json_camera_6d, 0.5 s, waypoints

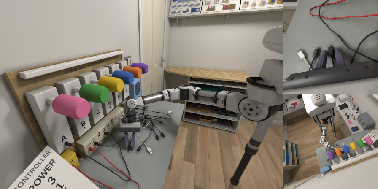R -64 275 686, 0 98 -21, -100 1 4, 26. Base. Camera 1391, -2 -90 -43
{"arm": {"position": [-0.064, 0.275, 0.686], "rotation": [-0.043, -0.214, -0.976, -0.999, 0.009, 0.042], "gripper": 0.026}, "base": [0.000, 0.000, 0.000]}

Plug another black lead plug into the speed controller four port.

{"arm": {"position": [-0.064, 0.275, 0.685], "rotation": [-0.043, -0.214, -0.976, -0.999, 0.009, 0.043], "gripper": 0.000}, "base": [0.000, 0.000, 0.000]}
